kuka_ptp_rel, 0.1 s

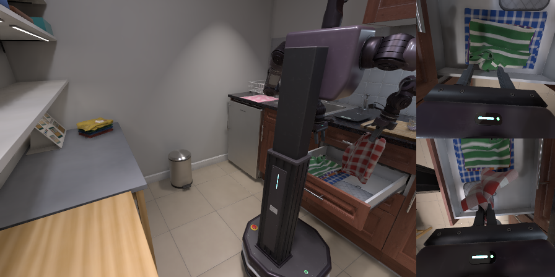R joints 64 67 -91 126 -65 -14 61, 320 -189 942, -3 22 -98, 99 -13 -6, 5. L joints 33 37 -65 92 -61 -35 22, 398 97 812, 5 -21 -98, -99 13 -8, 54. Torso joints 850. Base. Camera -905 -472 1356, 53 76 -39, 82 -58 -2

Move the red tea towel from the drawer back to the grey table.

R: GRIP(0.0)
L: PTP_REL {A1 0.54, A2 -2.70, A3 -0.70, A4 -2.03, A5 -0.06, A6 -1.48, A7 0.34}
